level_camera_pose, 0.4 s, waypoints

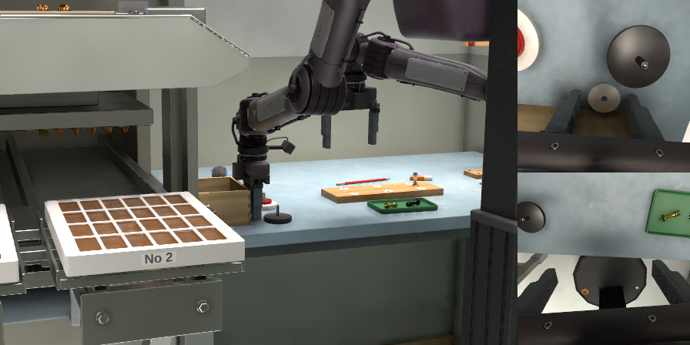R 206 310 1921, 0 100 0, 89 0 45, 110. L -12 472 1916, 0 100 0, 29 0 -96, 52. Camera 1272, 0 20 98, 100 0 0
R552578730500600500589500545110 L497618729500600500529500404052

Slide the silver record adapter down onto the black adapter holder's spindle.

L497620729500600500529500404012
